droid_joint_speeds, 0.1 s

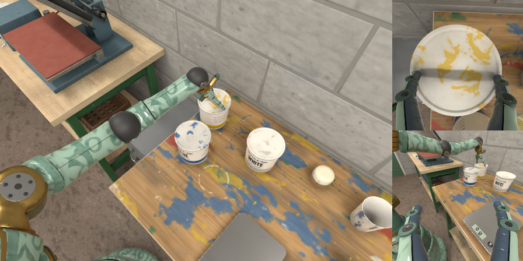R joints 46 36 -22 96 121 -87 31, 381 -85 1125, -19 95 -25, 97 22 7, 83, tips 0 -50 96, 0 49 97. L joints 64 50 -14 36 31 -76 101, 457 567 1004, 31 29 -90, 68 -73 0, 83, tips 0 50 96, 0 -49 97. Torso joints 430. Camera 401 -22 1684, -1 56 -83, 100 -2 -2

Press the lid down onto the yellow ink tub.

[-0.02, 0.02, 0.02, 0.03, 0.02, 0.00, 0.00, 0.00, 0.000, 0.000, 0.000, 0.000, 0.000, 0.000, -0.10, 0.09, 0.06, 0.34, 0.04, -0.17, 0.10, 0.00, 0.000, 0.000, 0.000, 0.000, 0.000, 0.000, 0.000]
